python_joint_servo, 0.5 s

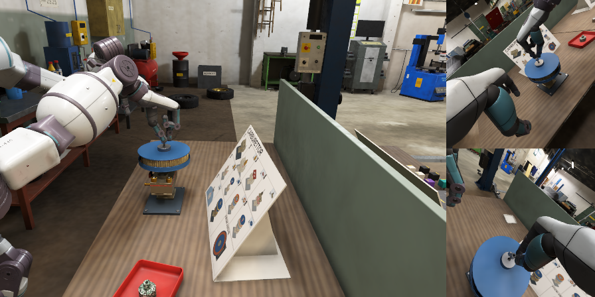R joints 88 33 -62 111 47 -78 39, 731 18 236, 12 2 -99, 87 49 11, 0, tips 21 46 153, 25 63 155, 9 56 78. L joints 61 51 -24 132 58 -94 31, 594 217 257, 2 0 -100, -93 36 -2, 46, tips 22 -13 152, 22 -103 153, 9 -54 93. Torso joints 497. Base. Camera 867 -919 578, 5 93 -38, 100 -4 3
right.servo_j([1.534, 0.571, -1.076, 1.936, 0.825, -1.363, 0.676])
right.gripper.move(0.000)
right.move_thumb(0.021, 0.046, 0.153)
right.move_index(0.025, 0.063, 0.155)
right.move_middle(0.009, 0.056, 0.078)
left.servo_j([1.060, 0.894, -0.415, 2.300, 1.011, -1.642, 0.533])
left.gripper.move(0.046)
left.move_thumb(0.022, -0.013, 0.152)
left.move_index(0.022, -0.103, 0.153)
left.move_middle(0.009, -0.054, 0.093)
torso.move(0.497)
base.move(0.000, 0.000, 0.000)

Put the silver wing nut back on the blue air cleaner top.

right.servo_j([1.517, 0.573, -1.083, 1.936, 0.808, -1.349, 0.677])
right.move_thumb(0.027, 0.064, 0.147)
right.move_index(0.028, 0.046, 0.148)
left.move_thumb(0.021, -0.013, 0.152)
